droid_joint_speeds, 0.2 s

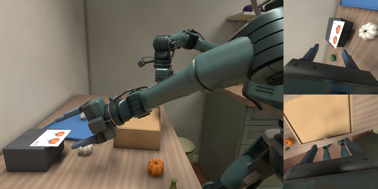R joints 113 17 -106 89 -67 82 68, 463 -32 150, 0 0 -100, -1 -100 0, 91. L joints 107 31 -132 85 24 -44 20, 710 236 114, 91 11 -40, -40 -6 -91, 76. Torso joints 361. Base. Camera 476 635 337, 9 -96 -26, -99 -10 2

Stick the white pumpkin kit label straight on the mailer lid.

[0.00, 0.00, 0.00, 0.00, 0.00, 0.00, 0.00, 0.17, -0.22, 0.04, 0.17, -0.08, -0.12, -0.05, -0.06, 0.31, -0.001, 0.000, 0.000, 0.00]
